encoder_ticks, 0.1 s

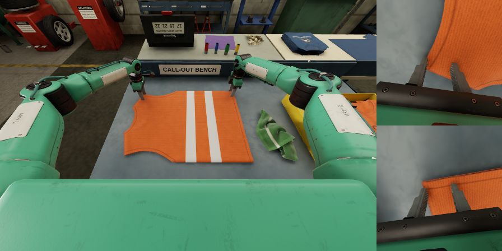R joints 82 25 -101 45 -84 75 -69, 782 -289 819, -1 1 -100, -100 1 1, 44. L joints 79 31 -92 58 86 -79 -64, 750 296 820, -1 0 -100, -100 1 1, 44. Torso joints 618. Base. Head 0 56. Camera 128 0 1397, 56 0 -83, 0 -100 0
2983,2329,904,2563,1087,2903,1260,44,2942,2405,1004,2704,3024,1153,1325,44,618,0,0,2048,2049,2685

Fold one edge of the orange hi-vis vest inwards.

2980,2329,904,2564,1086,2900,1260,44,2939,2403,1004,2699,3023,1155,1323,44,618,0,0,2048,2048,2685
